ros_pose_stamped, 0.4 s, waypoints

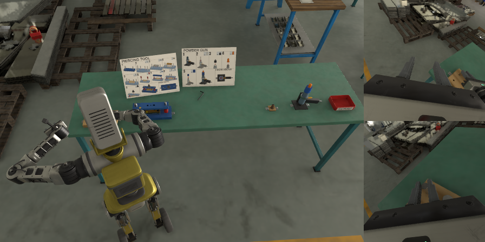R 670 60 77, 80 31 -51, 36 -93 0, 17. L 483 278 246, 79 32 -53, 38 -92 0, 48. Base. Camera -721 5 1518, 55 -28 -79, -46 -89 -1
right_pose: {position: {x: 0.6705, y: 0.0602, z: 0.0766}, orientation: {x: -0.854, y: -0.159, z: -0.486, w: 0.090}}
right_gripper: {position: 0.0167}
left_pose: {position: {x: 0.4832, y: 0.2779, z: 0.2464}, orientation: {x: -0.857, y: -0.171, z: -0.477, w: 0.094}}
left_gripper: {position: 0.0478}
base: {forward: 0.0000, left: 0.0000, turn_left: 0.000}

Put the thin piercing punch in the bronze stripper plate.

right_pose: {position: {x: 0.6645, y: 0.0586, z: 0.1693}, orientation: {x: -0.855, y: -0.168, z: -0.477, w: 0.117}}
right_gripper: {position: 0.0000}
base: {forward: 0.0001, left: -0.0001, turn_left: 0.000}
